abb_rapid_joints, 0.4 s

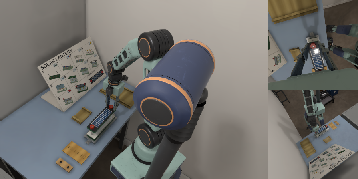R joints 11 14 -4 131 2 35 -121, 366 -90 129, 0 0 -100, -97 -24 0, 38. Torso joints 359. Base. Camera -154 472 1025, 41 -59 -70, -72 -68 15
MoveAbsJ [11.4,13.7,-4.0,131.3,1.8,35.0,-120.6], vmax, fine, tool0;
g_MoveTo 38.5;
Set_torso [359.1];
Set_base [0.0,0.0,0.0];

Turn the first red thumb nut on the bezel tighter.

MoveAbsJ [11.3,13.7,-4.1,131.3,1.9,35.0,-120.3], vmax, fine, tool0;
g_MoveTo 0.4;
Set_base [-0.1,-0.1,0.0];
